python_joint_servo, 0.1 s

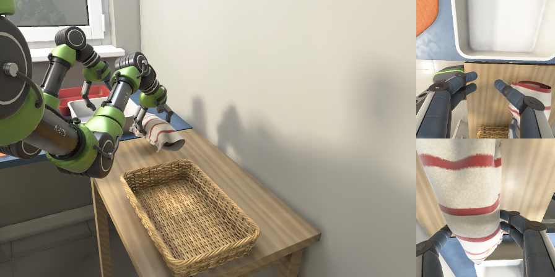R joints -42 41 74 -25 -82 -129, 603 212 912, 3 17 -99, -99 15 0, 70, tips 0 -57 145, 12 29 147, -12 30 148. L joints 28 20 121 27 -107 153, 513 398 953, 0 0 -100, 97 -25 0, 30, tips 0 24 146, 12 -23 147, -12 -23 147. Torso joints 537. Base. Camera 42 -697 1389, 60 67 -43, 76 -65 5
right.servo_j([-0.738, 0.718, 1.294, -0.438, -1.432, -2.255])
right.gripper.move(0.070)
right.move_thumb(0.000, -0.057, 0.145)
right.move_index(0.012, 0.029, 0.147)
right.move_middle(-0.012, 0.030, 0.148)
left.servo_j([0.492, 0.346, 2.104, 0.475, -1.864, 2.671])
left.gripper.move(0.030)
left.move_thumb(0.000, 0.024, 0.146)
left.move_index(0.012, -0.023, 0.147)
left.move_middle(-0.012, -0.023, 0.147)
torso.move(0.537)
base.move(0.000, 0.000, 0.000)

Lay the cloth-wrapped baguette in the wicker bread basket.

right.servo_j([-0.738, 0.718, 1.295, -0.438, -1.433, -2.255])
right.gripper.move(0.055)
right.move_thumb(0.000, -0.054, 0.145)
right.move_index(0.012, 0.022, 0.146)
right.move_middle(-0.012, 0.024, 0.146)
left.move_thumb(0.000, 0.023, 0.146)
